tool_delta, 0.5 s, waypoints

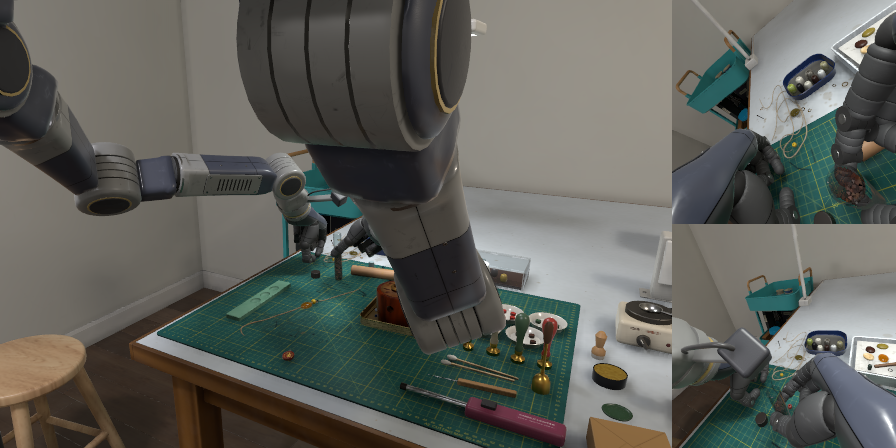R 6 327 914, -69 67 27, 35 -2 94, 3, tips 15 35 124, 16 61 125, 7 45 63, -10 44 56, -22 42 51. L -47 383 994, 0 100 0, -32 0 -95, 8, tips 18 -31 106, 18 -64 108, 6 -43 74, -10 -40 66, -22 -39 60. Camera 401, 0 29 96, 100 0 0

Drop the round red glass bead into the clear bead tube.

R495513452501500501497t501510497i501490497m500500500r500499500l501499500 L512505499t500500499i500500500m500500500r500500500l500500500
